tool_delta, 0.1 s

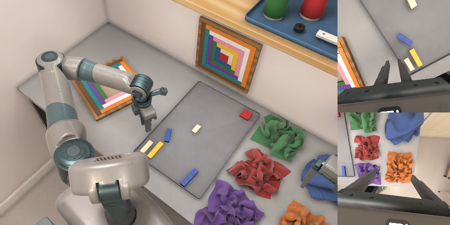R 451 891 329, 0 100 0, 72 0 -70, 128. L -104 1106 730, 0 100 1, 48 1 -88, 30. Camera 1172, -1 81 59, 100 1 0

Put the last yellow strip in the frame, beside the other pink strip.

R500500500500500500500 L496570504499499464500
